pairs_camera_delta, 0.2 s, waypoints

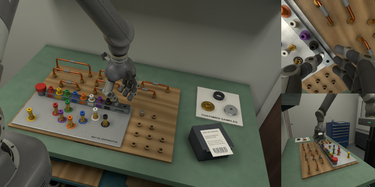R -80 5 1001, -3 72 69, 77 -43 48, 27, tips 0 -27 176, 30 23 178, 0 23 178, -30 23 178. Base. Camera 758, 9 -75 -65

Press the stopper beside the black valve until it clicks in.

position x=+8 y=+0 z=+8 rotation rx=-0.2 ry=-0.2 rz=+0.1 grip=-1 thumb thumb_x=+0 thumb_y=+0 thumb_z=+0 index index_x=+0 index_y=+0 index_z=+0 middle middle_x=+0 middle_y=+0 middle_z=+0 ring ring_x=+0 ring_y=-1 ring_z=+0 | base forward=+1 left=+0 turn_left=+0.0
